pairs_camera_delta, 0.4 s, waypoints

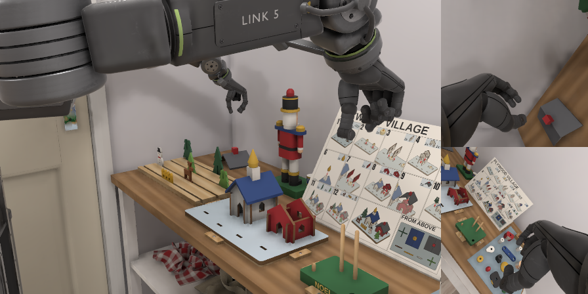R 182 -13 624, 3 96 27, 69 -21 69, 24, tips 13 14 91, 14 65 91, 5 36 62, -9 34 55, -18 33 50. L 51 -125 1614, -7 88 47, -91 15 -40, 20, tips 13 -23 104, 20 -56 105, 5 -56 105, -9 -34 55, -18 -32 50. Base. Camera 1280, -4 -96 -27

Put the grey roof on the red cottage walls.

R: position x=+0 y=+0 z=+0 rotation rx=+0.0 ry=+0.0 rz=+0.1 grip=+1 thumb thumb_x=+0 thumb_y=+0 thumb_z=+0 index index_x=+0 index_y=+0 index_z=+0 middle middle_x=+0 middle_y=+0 middle_z=+0 ring ring_x=+0 ring_y=+0 ring_z=+0 little little_x=+0 little_y=+0 little_z=+0 | L: position x=-4 y=+13 z=+43 rotation rx=+1.2 ry=+1.0 rz=+0.9 grip=+1 thumb thumb_x=+0 thumb_y=+0 thumb_z=+0 index index_x=+0 index_y=+0 index_z=+0 middle middle_x=+0 middle_y=+0 middle_z=+0 ring ring_x=+0 ring_y=+0 ring_z=+0 little little_x=+0 little_y=+0 little_z=+0 | base forward=+0 left=+0 turn_left=+0.0
